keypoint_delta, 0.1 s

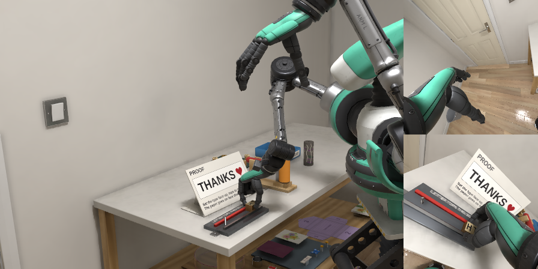R 132 616 1448, -1 100 0, -75 -1 66, 17, tips 15 25 124, 15 68 126, 7 45 62, -10 42 56, -22 42 51. L 132 142 914, -1 100 0, 100 1 -4, 96, tips 15 12 123, 21 -106 124, 4 -106 125, -13 -107 122, -28 -104 102. Base. Camera 652, -1 25 97, 100 4 0

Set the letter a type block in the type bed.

R500500500512500489488499511t500488500i500512500m500498508r500498504l500498505 L500500500 B500500500
